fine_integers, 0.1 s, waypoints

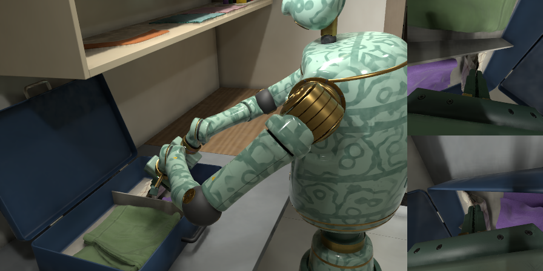R 595 -60 86, 62 5 -78, -78 0 -62, 2. L 594 55 91, 59 -34 -73, 78 1 63, 3. Base. Camera -67 1020 748, 40 -83 -39, -91 -40 -9
59452,-5964,8634,-18359,17972,-5881,176,59409,5532,9099,17941,16054,2973,305,0,0,0

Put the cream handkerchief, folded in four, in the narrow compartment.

58335,-5907,7134,-18959,18615,-5047,0,58293,5589,7599,18403,16668,2034,595,0,35,0
